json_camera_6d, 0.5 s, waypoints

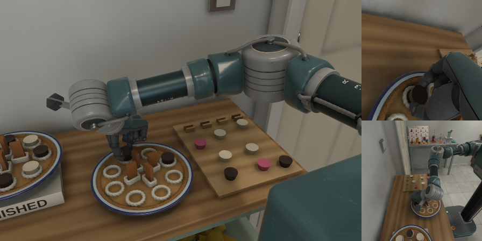R -131 71 737, 1 81 59, 36 -55 75, 15, tips 15 26 124, 15 65 125, 7 45 63, -10 42 56, -22 41 51. Base. Camera 528, 0 -83 -56
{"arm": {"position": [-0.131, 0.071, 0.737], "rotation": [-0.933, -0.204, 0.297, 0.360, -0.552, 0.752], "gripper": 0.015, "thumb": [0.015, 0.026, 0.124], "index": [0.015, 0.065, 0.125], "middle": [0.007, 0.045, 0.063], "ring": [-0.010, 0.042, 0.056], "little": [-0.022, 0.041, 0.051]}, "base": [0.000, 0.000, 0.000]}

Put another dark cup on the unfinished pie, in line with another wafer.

{"arm": {"position": [-0.131, 0.076, 0.740], "rotation": [-0.934, -0.201, 0.294, 0.356, -0.551, 0.755], "gripper": 0.000, "thumb": [0.016, 0.037, 0.122], "index": [0.016, 0.054, 0.122], "middle": [0.007, 0.044, 0.063], "ring": [-0.011, 0.042, 0.056], "little": [-0.021, 0.041, 0.051]}, "base": [0.000, 0.000, 0.000]}
